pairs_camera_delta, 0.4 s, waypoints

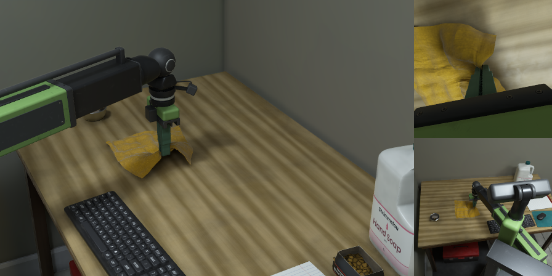R -115 32 1870, 0 87 49, 46 43 -78, 3. Camera 948, -1 -88 -47

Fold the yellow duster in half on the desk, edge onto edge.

position x=-6 y=-22 z=+4 rotation rx=+18.5 ry=-3.9 rz=+6.8 grip=-3
